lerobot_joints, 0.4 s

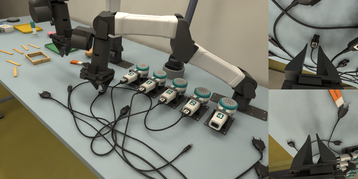R joints -9 -1 110 72 85 -89, 312 -371 950, 0 9 -100, -98 18 1, 18. L joints 59 65 25 81 100 71, 323 -157 874, 22 -3 -97, -22 97 -8, 32. Camera 755 257 1269, -71 -44 -55, -56 83 6
{"right_j1.pos": -9.3, "right_j2.pos": -1.4, "right_j3.pos": 110.2, "right_j4.pos": 72.0, "right_j5.pos": 85.1, "right_j6.pos": -88.8, "right_grip.pos": 24, "left_j1.pos": 58.9, "left_j2.pos": 65.5, "left_j3.pos": 25.1, "left_j4.pos": 81.3, "left_j5.pos": 100.1, "left_j6.pos": 71.1, "left_grip.pos": 42}

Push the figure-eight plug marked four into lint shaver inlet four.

{"right_j1.pos": -9.3, "right_j2.pos": -1.4, "right_j3.pos": 110.2, "right_j4.pos": 72.0, "right_j5.pos": 85.1, "right_j6.pos": -88.8, "right_grip.pos": 24, "left_j1.pos": 58.9, "left_j2.pos": 65.9, "left_j3.pos": 24.8, "left_j4.pos": 81.2, "left_j5.pos": 100.0, "left_j6.pos": 71.1, "left_grip.pos": 42}
